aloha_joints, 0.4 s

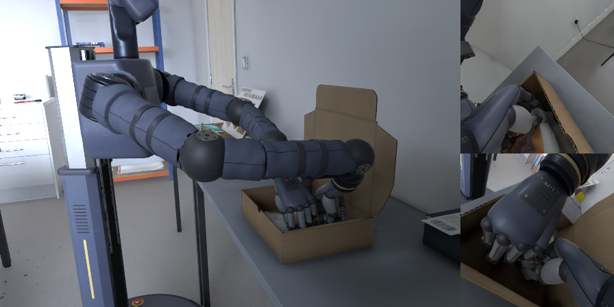R joints 69 38 -72 60 107 -82 -95, 592 -239 32, 11 -3 -99, -33 94 -7, 0, tips 20 51 120, 20 64 127, 4 48 122, -13 50 122, -27 52 109. L joints 74 -14 -93 62 65 -48 10, 498 -265 30, 8 4 -100, -34 94 1, 1, tips 10 -43 122, 22 -56 125, 4 -60 126, -13 -53 121, -27 -53 109. Torso joints 637. Base. Camera 419 -1044 433, -7 96 -25, 100 7 -4
[1.284, -0.244, -1.623, 1.075, 1.126, -0.834, 0.172, 0.01, 0.010, -0.043, 0.122, 0.022, -0.056, 0.125, 0.004, -0.060, 0.126, -0.013, -0.053, 0.121, -0.027, -0.053, 0.109, 1.196, 0.667, -1.254, 1.055, 1.865, -1.429, -1.657, 0.00, 0.020, 0.051, 0.120, 0.020, 0.064, 0.127, 0.004, 0.048, 0.122, -0.013, 0.050, 0.122, -0.027, 0.052, 0.109, 0.637, 0.000, 0.000, 0.000]

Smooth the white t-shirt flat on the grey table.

[1.291, -0.243, -1.618, 1.077, 1.136, -0.847, 0.167, 0.00, 0.020, -0.076, 0.104, 0.020, -0.036, 0.116, 0.005, -0.046, 0.120, -0.012, -0.048, 0.119, -0.028, -0.054, 0.109, 1.198, 0.664, -1.254, 1.053, 1.863, -1.430, -1.655, 0.01, 0.020, 0.075, 0.105, 0.020, 0.036, 0.116, 0.005, 0.046, 0.121, -0.013, 0.050, 0.122, -0.027, 0.052, 0.109, 0.637, 0.000, 0.000, 0.000]
